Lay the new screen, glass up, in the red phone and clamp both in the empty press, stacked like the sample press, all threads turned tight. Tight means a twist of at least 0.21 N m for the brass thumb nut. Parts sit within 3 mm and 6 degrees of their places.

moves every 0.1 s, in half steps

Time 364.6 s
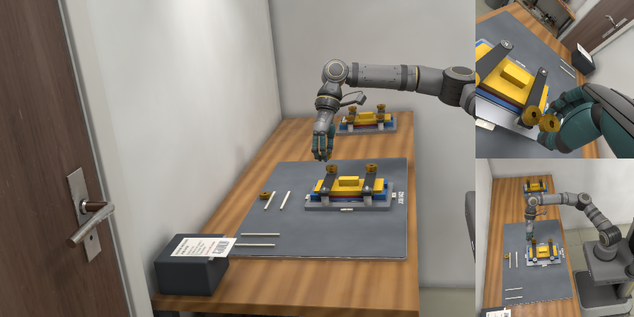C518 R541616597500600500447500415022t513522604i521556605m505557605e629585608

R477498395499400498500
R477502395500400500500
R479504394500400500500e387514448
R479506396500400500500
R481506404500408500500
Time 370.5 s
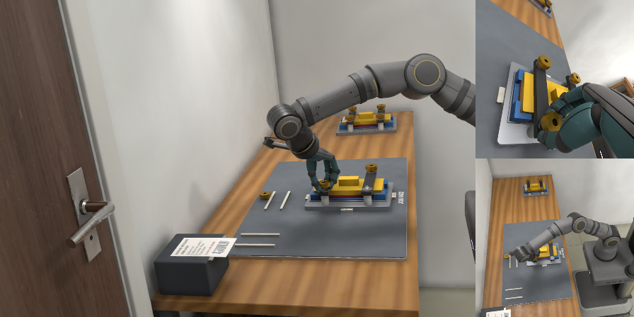C518 R534623565500600500581500559019t513524604i520555605m505555605e592564557

R503494501500484500500t500499500i500501500m500501500e510484483
R503494501500464500500t500499500i500501500m500501500
R501494502500428500500t500499500i500502500m500502500
R501496502500396500500t500499499i500502499m500502499
R501498502500372500500t500495499i500506499m500506499
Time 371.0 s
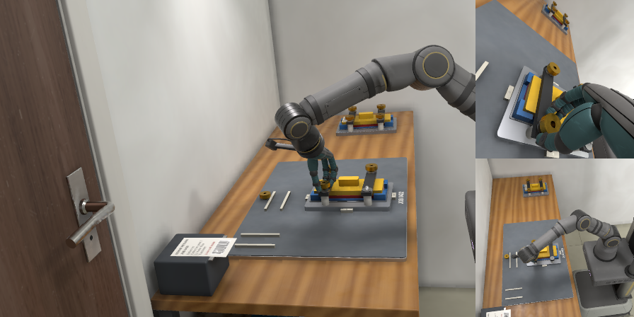C518 R534623565500600500560500580026t513520605i520558605m505558605e596558555

R503498501500362500500t500495499i500505500m500507499
R503498501500358500500t500495500m500504500
R502498499500358500500t500498501
R502500499500358500500
R502500499500358500500t500501500
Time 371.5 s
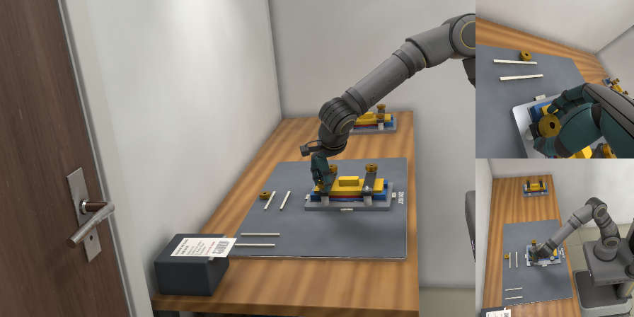C518 R535623565500600500472500596036t513514605i520563605m505563605e616544554

R502500499500362500500
R502500499500366500500
R500500500500376500500
R498498501501388502500
R495498504502396504500e519500540
